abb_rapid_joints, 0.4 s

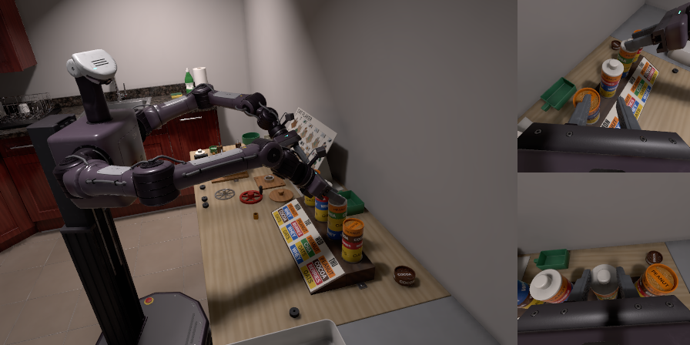R joints 99 29 -99 63 -42 -8 -71, 799 -148 204, 74 20 -64, 26 -97 0, 42. L joints 104 34 -100 79 -39 8 -82, 708 49 225, 54 -54 -65, -71 -70 0, 42. Torso joints 699. Base. Camera 627 -1014 735, -6 89 -45, 100 3 -7
T_ROB_R: MoveAbsJ [99.0,29.2,-98.7,63.3,-42.0,-8.4,-71.2], vmax, fine, tool0;
T_ROB_R: g_MoveTo 41.6;
T_ROB_L: MoveAbsJ [103.5,34.5,-100.1,79.4,-39.1,8.0,-82.4], vmax, fine, tool0;
T_ROB_L: g_MoveTo 41.8;
Set_torso [699.4];
Set_base [0.0,0.0,0.0];

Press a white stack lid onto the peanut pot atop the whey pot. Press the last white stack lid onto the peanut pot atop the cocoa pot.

T_ROB_R: MoveAbsJ [102.2,30.0,-98.9,65.8,-44.7,-8.1,-69.0], vmax, fine, tool0;
T_ROB_L: MoveAbsJ [103.4,34.6,-100.1,79.5,-39.0,7.9,-82.4], vmax, fine, tool0;
Set_torso [700.2];
